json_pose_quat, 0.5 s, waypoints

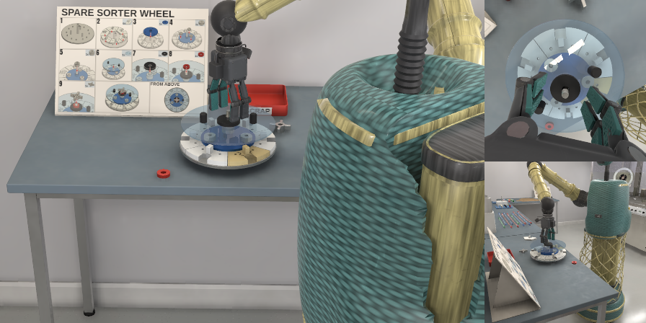R 733 -160 126, 0 -1 -100, -100 -1 0, 72. Base. Camera -723 932 958, 69 -54 -47, -61 -79 2
{"arm": {"position": [0.733, -0.160, 0.126], "rotation": [0.003, 0.710, -0.704, 0.003], "gripper": 0.072}, "base": [0.000, 0.000, 0.000]}

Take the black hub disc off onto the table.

{"arm": {"position": [0.731, -0.159, 0.107]}}
